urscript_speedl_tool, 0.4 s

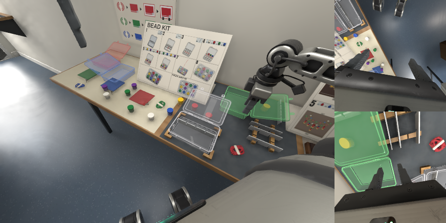R 318 359 341, 1 100 0, -51 0 -86, 40. L -210 81 219, 0 100 0, -92 0 -39, 110. Base. Head -23 49. Camera 434, 0 75 66, 100 0 0

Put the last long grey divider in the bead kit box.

speedl(in_tool([0.006, 0.001, 0.014, 0.00, 0.00, 0.01]), a=5) # right
rq_move(162) # right
speedl(in_tool([0.000, 0.000, 0.000, 0.00, 0.00, 0.00]), a=5) # left
rq_move(0) # left
set_base([0.000, 0.000, 0.000])
set_head([0.00, 0.00])
